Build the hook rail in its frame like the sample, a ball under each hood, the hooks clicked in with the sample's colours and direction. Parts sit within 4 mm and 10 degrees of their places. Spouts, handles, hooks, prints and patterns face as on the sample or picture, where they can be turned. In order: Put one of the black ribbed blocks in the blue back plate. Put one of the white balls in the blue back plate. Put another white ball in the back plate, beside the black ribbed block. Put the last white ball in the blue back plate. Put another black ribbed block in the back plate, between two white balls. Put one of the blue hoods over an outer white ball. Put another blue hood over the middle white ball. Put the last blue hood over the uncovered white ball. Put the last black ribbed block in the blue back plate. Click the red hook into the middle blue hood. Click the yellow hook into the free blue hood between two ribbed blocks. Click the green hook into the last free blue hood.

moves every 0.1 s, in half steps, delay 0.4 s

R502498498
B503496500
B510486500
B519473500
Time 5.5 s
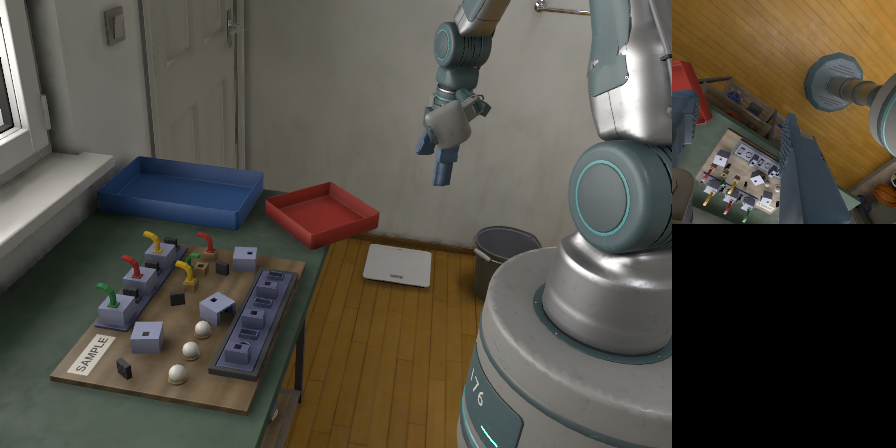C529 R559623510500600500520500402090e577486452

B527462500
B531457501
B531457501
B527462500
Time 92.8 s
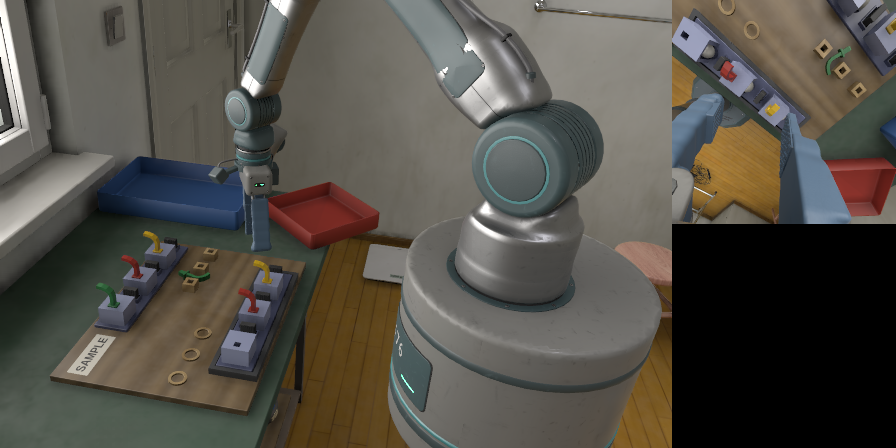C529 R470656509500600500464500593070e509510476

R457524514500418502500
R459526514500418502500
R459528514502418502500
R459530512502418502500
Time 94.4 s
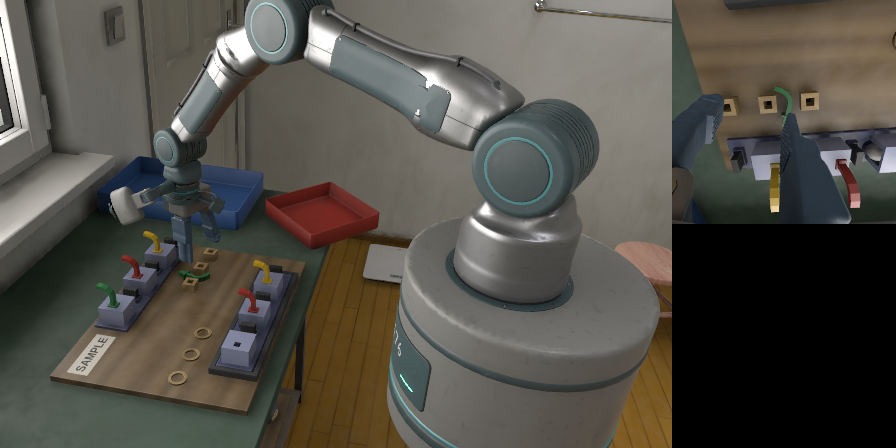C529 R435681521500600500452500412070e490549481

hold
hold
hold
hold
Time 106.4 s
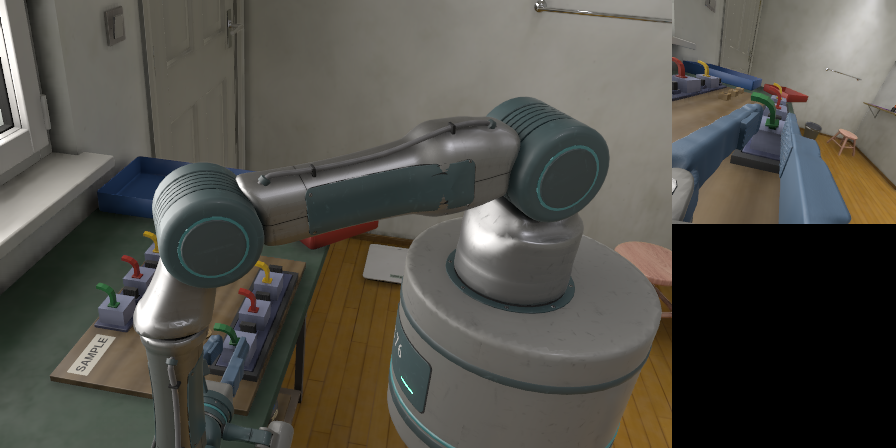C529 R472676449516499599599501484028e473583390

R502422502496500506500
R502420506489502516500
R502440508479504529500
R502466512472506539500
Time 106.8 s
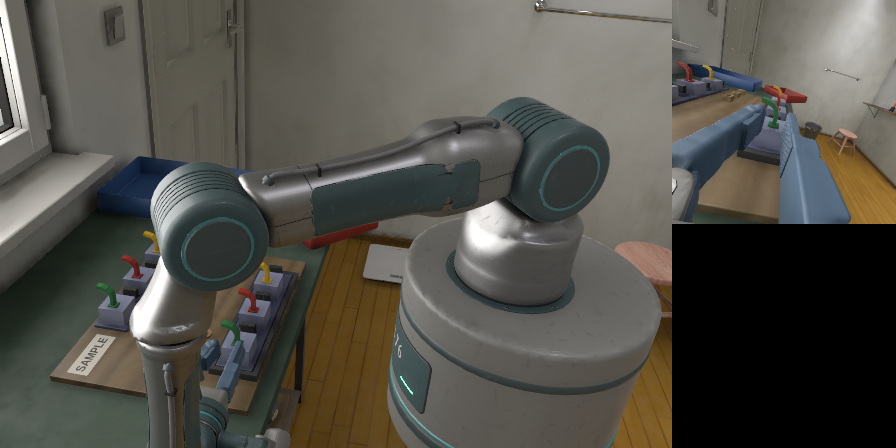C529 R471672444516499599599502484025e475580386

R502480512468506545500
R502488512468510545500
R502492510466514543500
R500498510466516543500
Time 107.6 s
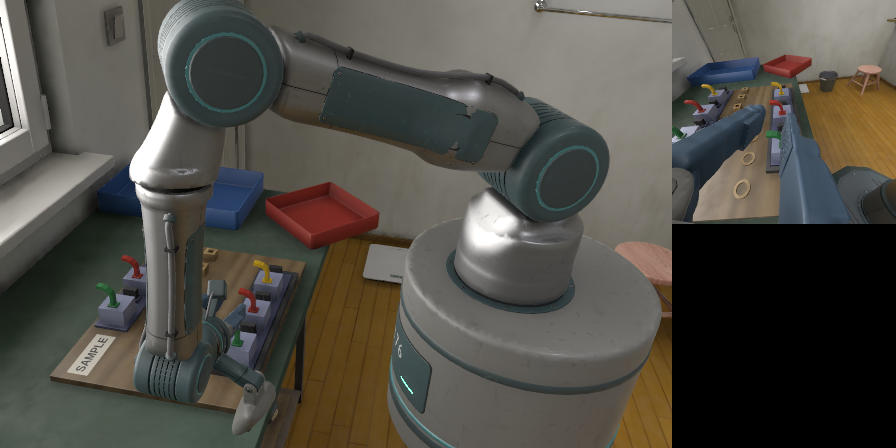C529 R471656448515540590586539468025e477539393

R500502508465528535500
R502504506465530533500
R502504506465530531500
R500502506463532529500
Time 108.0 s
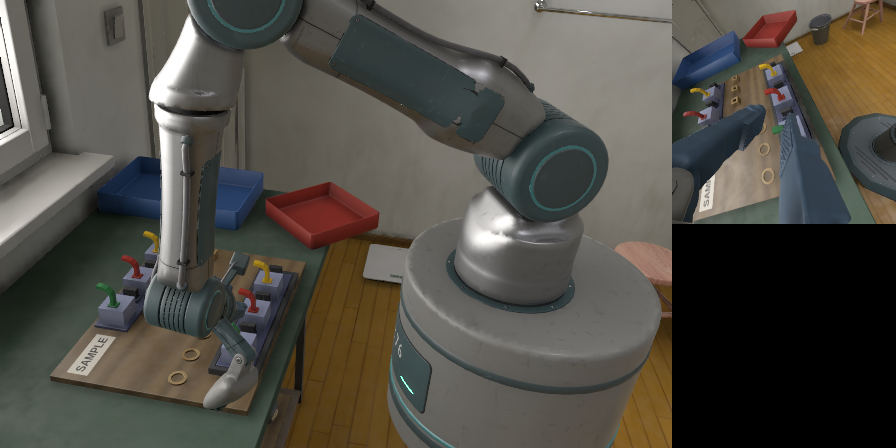C529 R470657450512565575566551445025e482524403

R500502506463534525500
R502504506463536523500
R502506504463536521500
R502506504463536517500
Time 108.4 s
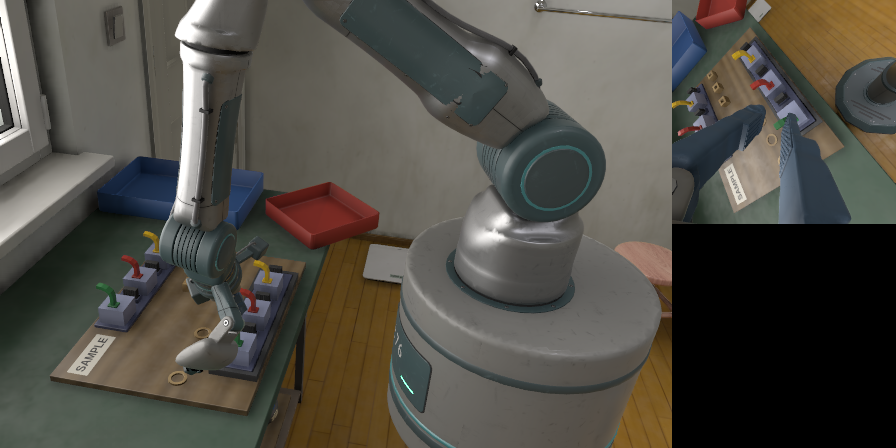C529 R470658451509584553539546420025e487512416

R500504502467532513500
R500506502472530511500
R500512502476526509500
R502520502478522505500
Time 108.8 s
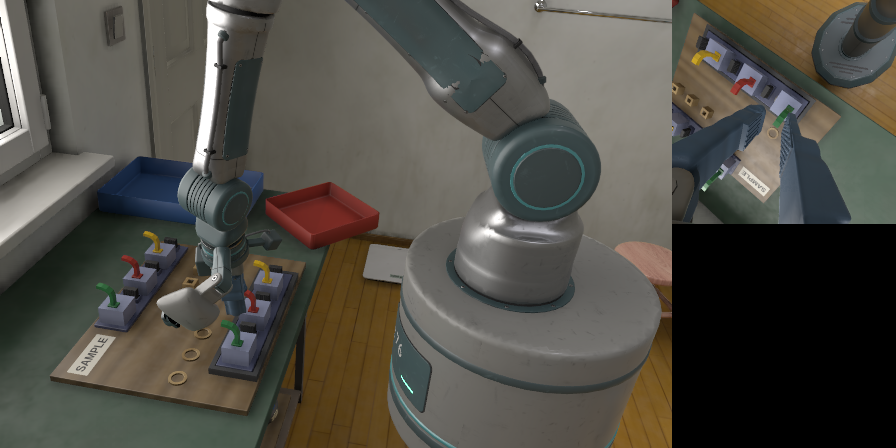C529 R470659452505596526509526404025e492506430

R502524500484516503500
R502522498
R502514496
R502506496
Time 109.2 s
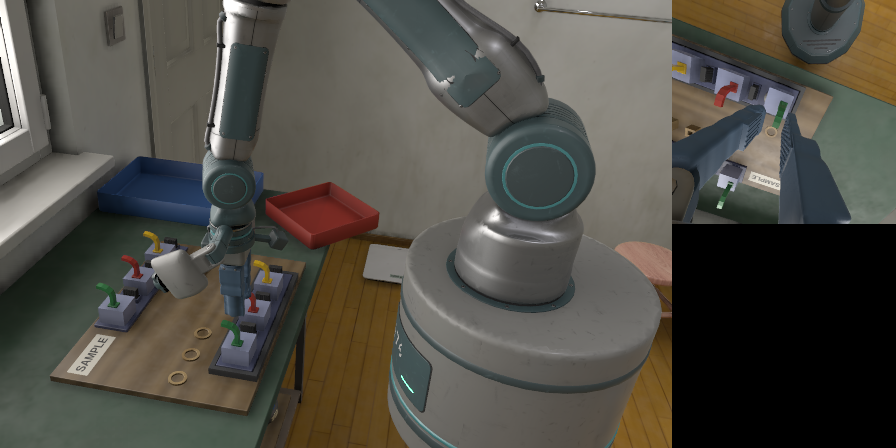C529 R469662453501600506487506401025e495505442

R502502498
hold
hold
hold
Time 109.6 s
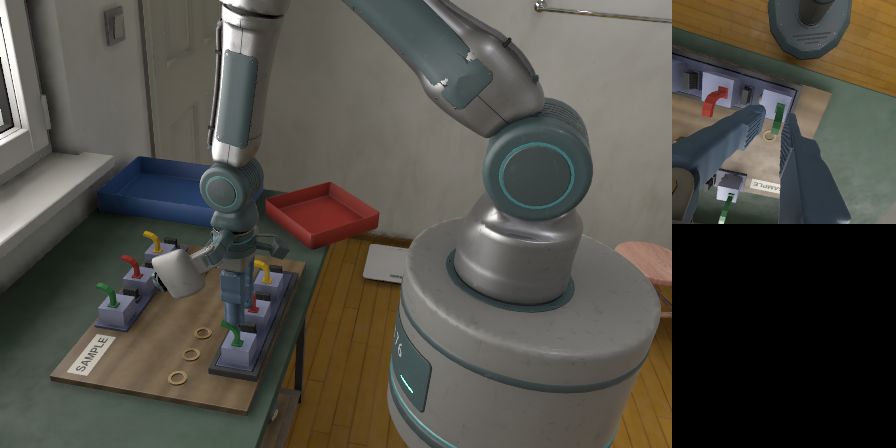C529 R470666453500600500482500402025e493509446

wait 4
R502496498
hold
hold
R502498498
hold
R502500498
R502512496
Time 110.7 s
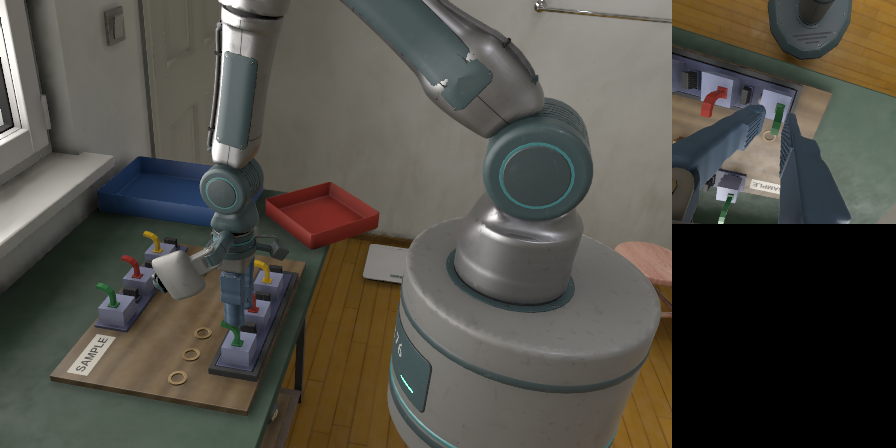C529 R469666453500600500482500402025e492510446

R502526496
R502540498
R502546500
R504540500
R504528502
R504514502
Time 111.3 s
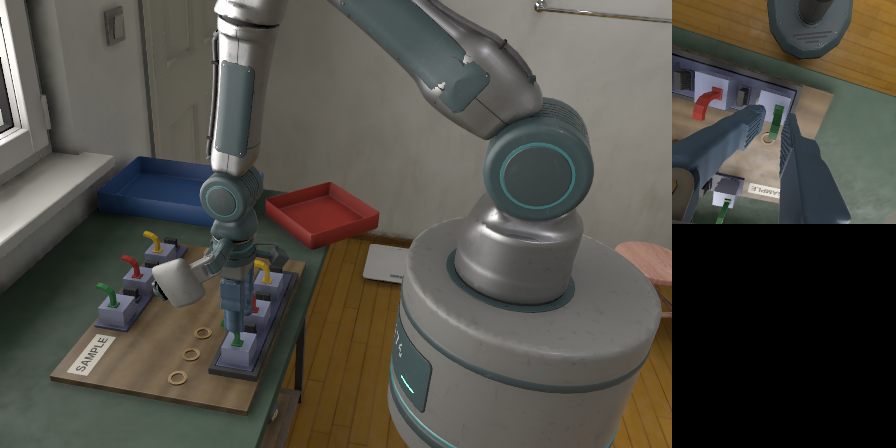C529 R469671453500600500482500402025e490512446

hold
hold
R502496498500500500475
hold
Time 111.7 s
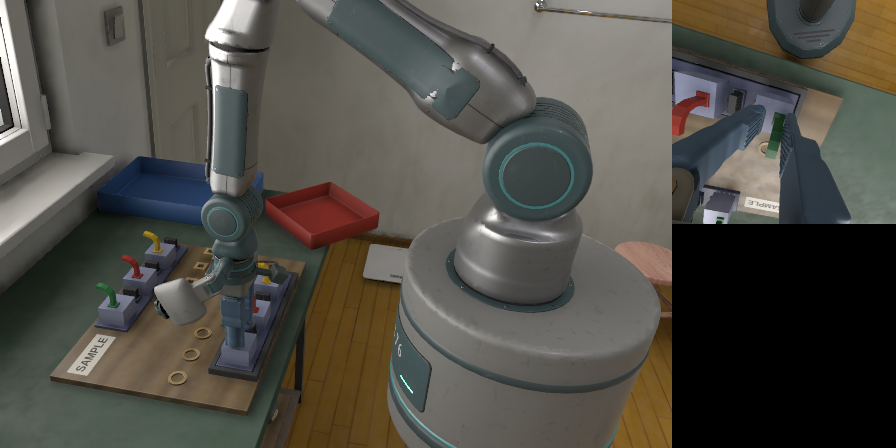C529 R470679454500600500482500402025e486520448

hold
hold
R502500498
R502508498
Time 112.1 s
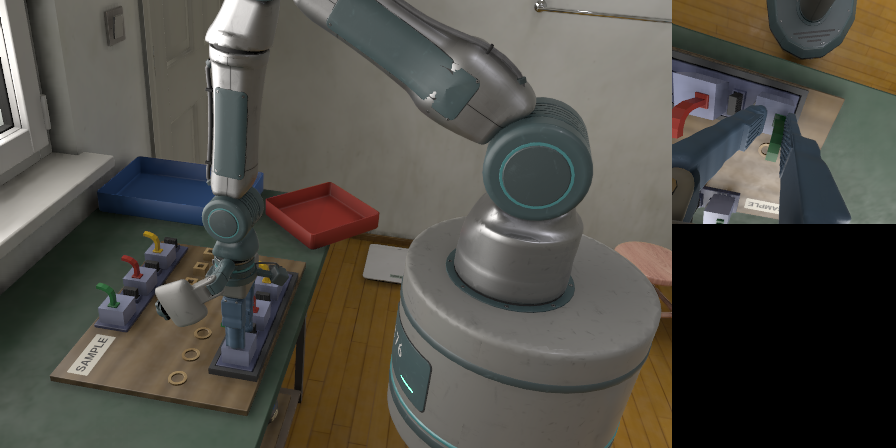C529 R470679454500600500482500402015e485521449

R502516498
R502526498498500500500
R502532498
R502532498
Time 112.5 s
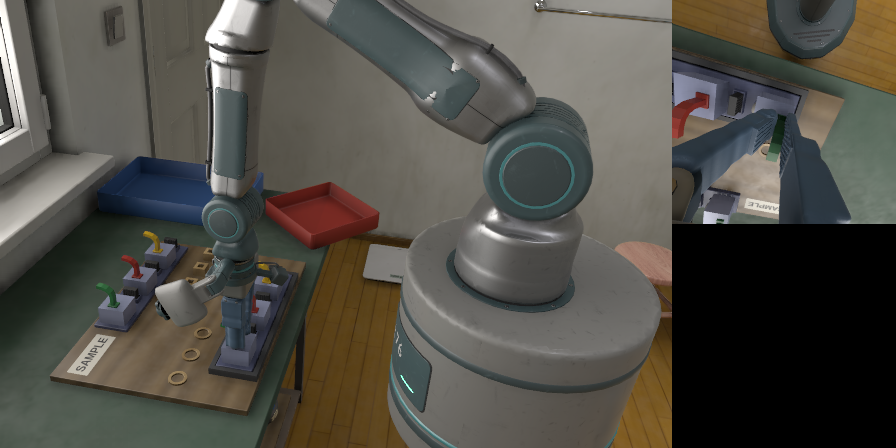C529 R470679454500600500482500402010e485521449

hold
hold
R502512498
R502498498500498500500
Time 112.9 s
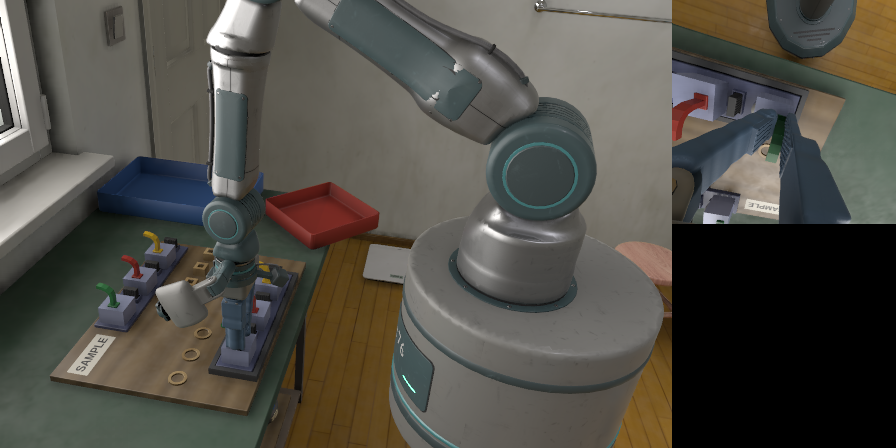C529 R470680454499600500482500402011e485522449

R502492498
R502490498
hold
hold
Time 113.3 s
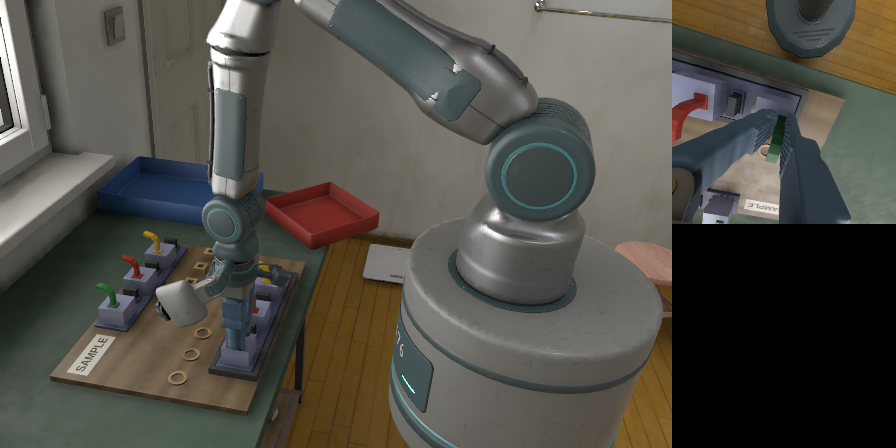C529 R470680454500600500482500402010e485522449

R502496498502500500500
hold
hold
hold
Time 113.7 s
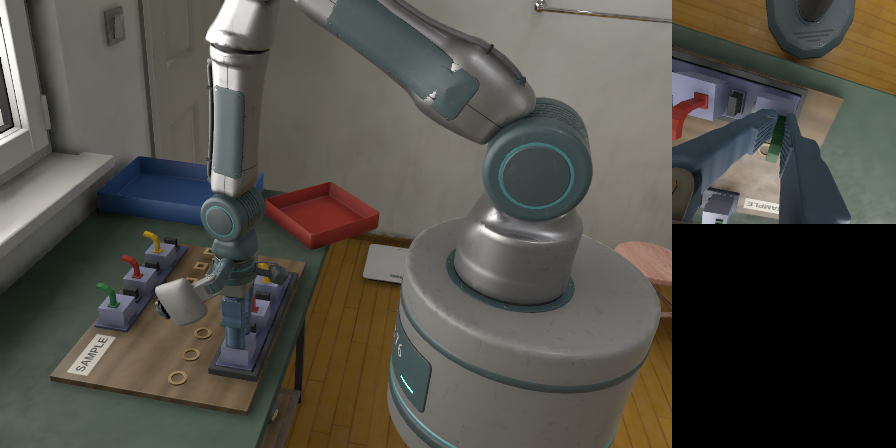C529 R470679454500600499483499401010e485521449

R502500498
R502502498502500500510
R502502498500500500508
hold
hold
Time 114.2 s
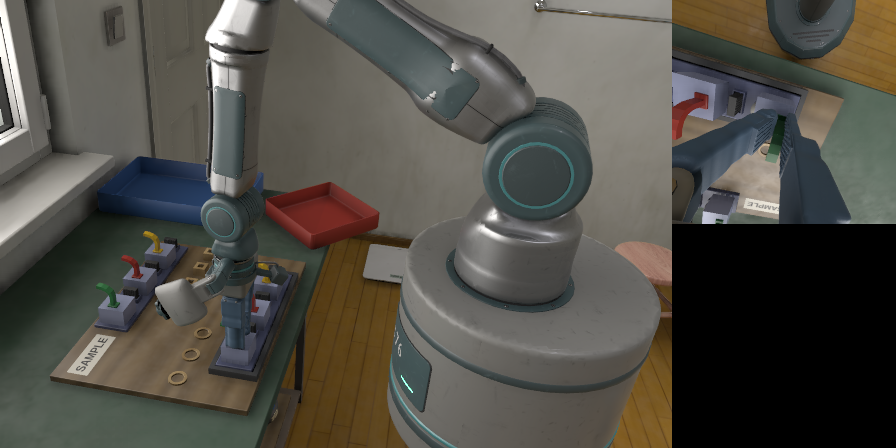C529 R470679454500600500483500402010e485521449

hold
R502496498
R502492496
R502478496
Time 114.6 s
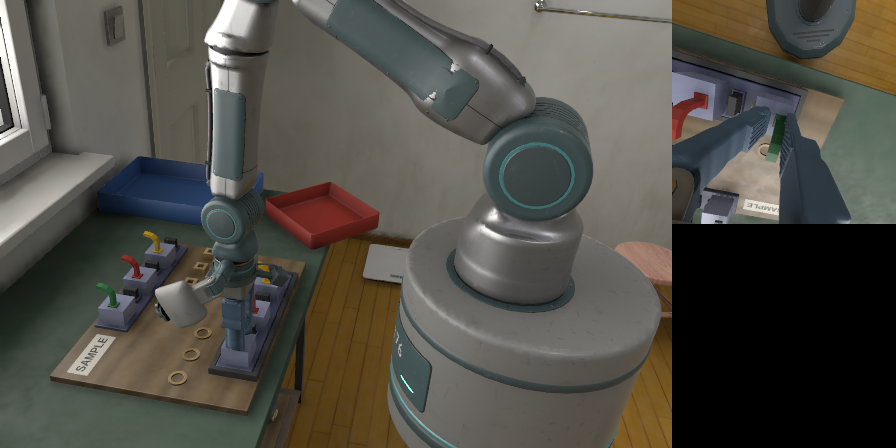C529 R470679453500600500483500402019e485521449

R502464498
R502444498
R508428498500500500520
R524416493
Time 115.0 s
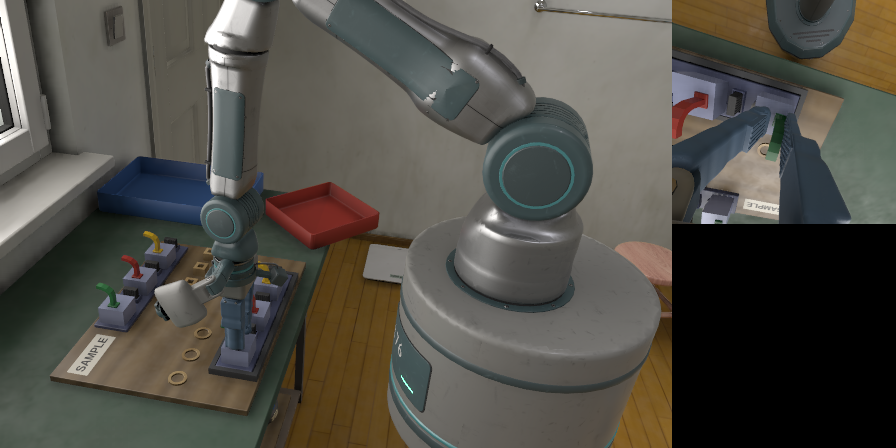C529 R469679453500600500483500402019e485521448

R543414486
R551432484
R549458484
R534482489
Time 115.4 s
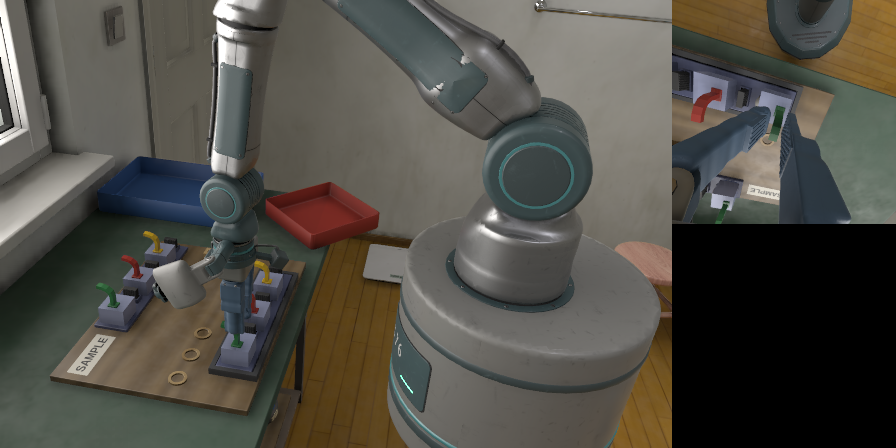C529 R470668453500600500483500402019e491511447

R520494493
hold
R506500498
hold
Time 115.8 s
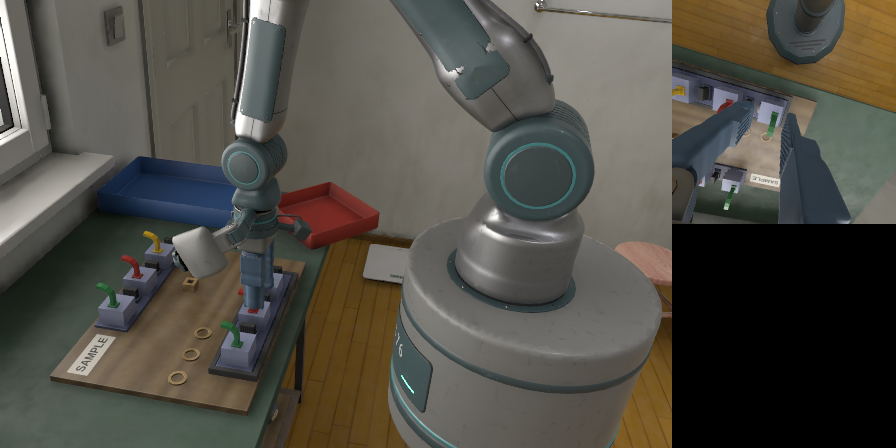C529 R479654450500600500483500402039e502498443

hold
hold
hold
hold
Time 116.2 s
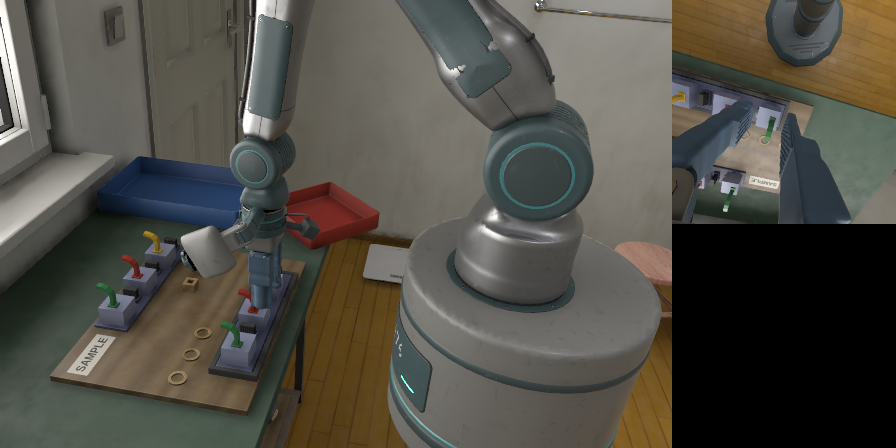C529 R481654450500600500483500402039e503497443

hold
hold
hold
hold
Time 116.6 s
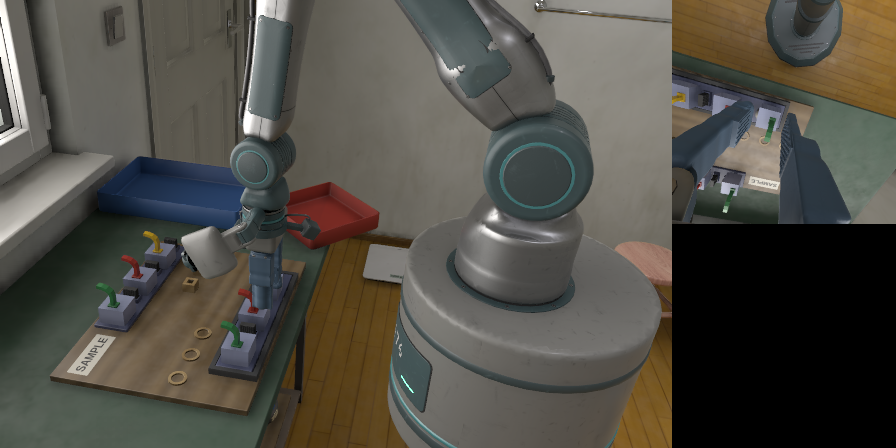C529 R481654450500600500483500402039e503497443

hold
hold
hold
hold
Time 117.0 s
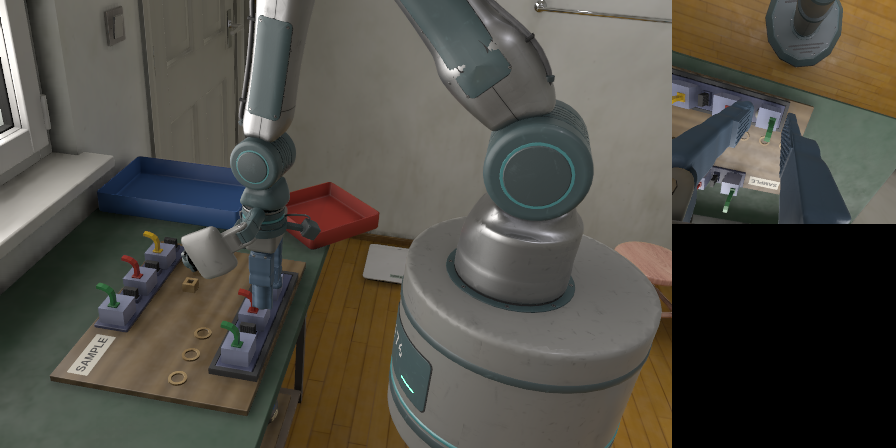C529 R481654450500600500483500402039e503497443

done
